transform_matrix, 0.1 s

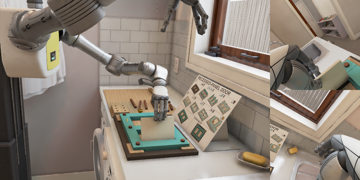R 626 -315 528, 0 0 -100, 99 -10 0, 104, tips 9 -10 133, 25 112 135, 7 113 135, -11 113 131. L 599 -127 135, -1 -30 -96, -2 96 -30, 2, tips 17 -42 134, 25 -61 135, 6 -59 135, -11 -57 132. Base. Camera 423 -1147 560, 7 96 -28, 100 -6 5
right matrix: 0.104 0.995 -0.003 0.626 0.995 -0.104 0.001 -0.315 0.001 -0.003 -1.000 0.528; gripper: 0.104; thumb: 0.009 -0.010 0.133; index: 0.025 0.112 0.135; middle: 0.007 0.113 0.135; ring: -0.011 0.113 0.131
left matrix: -1.000 -0.023 -0.012 0.599 -0.018 0.955 -0.295 -0.127 0.018 -0.295 -0.955 0.135; gripper: 0.002; thumb: 0.017 -0.042 0.134; index: 0.025 -0.061 0.135; middle: 0.006 -0.059 0.135; ring: -0.011 -0.057 0.132
base: 0.000 0.000 0.000

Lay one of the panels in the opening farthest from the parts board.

right matrix: 0.105 0.994 -0.003 0.626 0.994 -0.105 0.001 -0.317 0.001 -0.003 -1.000 0.528
left matrix: -1.000 -0.021 -0.008 0.596 -0.016 0.917 -0.398 -0.110 0.016 -0.398 -0.917 0.127; gripper: 0.001; thumb: 0.015 -0.050 0.131; index: 0.024 -0.056 0.133; middle: 0.006 -0.058 0.135; ring: -0.011 -0.056 0.131
